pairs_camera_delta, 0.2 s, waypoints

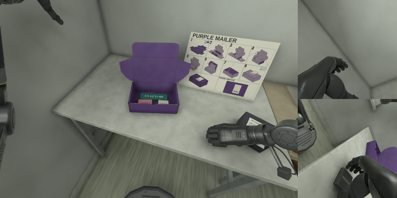R 301 174 541, 9 35 93, -99 -4 11, 66, tips 15 6 124, 21 87 125, 4 87 125, -12 88 122, -28 90 109. L -298 -316 437, 9 4 99, -11 99 -3, 84, tips 15 3 125, 21 -96 125, 4 -96 125, -13 -96 122, -27 -95 107. Base. Head 3 44. Camera 544, 0 -67 -74

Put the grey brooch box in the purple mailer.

R: position x=-1 y=+8 z=+7 grip=+1 thumb thumb_x=+0 thumb_y=-1 thumb_z=+0 index index_x=+0 index_y=+0 index_z=+0 middle middle_x=+0 middle_y=+0 middle_z=+0 ring ring_x=+0 ring_y=+0 ring_z=+0 little little_x=+0 little_y=+0 little_z=+0 | L: position x=+0 y=+0 z=-1 grip=+1 thumb thumb_x=+0 thumb_y=+1 thumb_z=+0 index index_x=+1 index_y=+0 index_z=+0 middle middle_x=+0 middle_y=+0 middle_z=+0 ring ring_x=+0 ring_y=+0 ring_z=+0 little little_x=+0 little_y=-2 little_z=+0 | base forward=+0 left=+0 turn_left=+0.0
